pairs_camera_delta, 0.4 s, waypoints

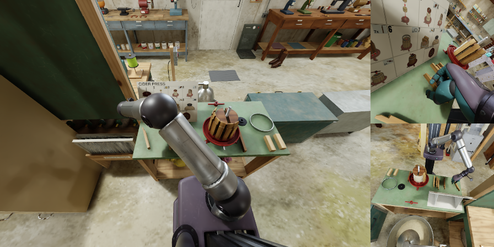R -191 -1 810, 2 58 82, 92 -34 22, 9, tips 15 30 124, 15 63 125, 7 44 74, -10 40 66, -21 39 59. Base. Camera 772, 0 -59 -81

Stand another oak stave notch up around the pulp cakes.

position x=-112 y=+22 z=+55 rotation rx=-1.2 ry=-0.3 rz=+1.4 grip=+1 thumb thumb_x=+0 thumb_y=+0 thumb_z=+0 index index_x=+0 index_y=+0 index_z=+0 middle middle_x=+0 middle_y=+0 middle_z=+0 ring ring_x=+0 ring_y=+0 ring_z=+0 little little_x=+0 little_y=+0 little_z=+0 | base forward=+0 left=+0 turn_left=+0.0
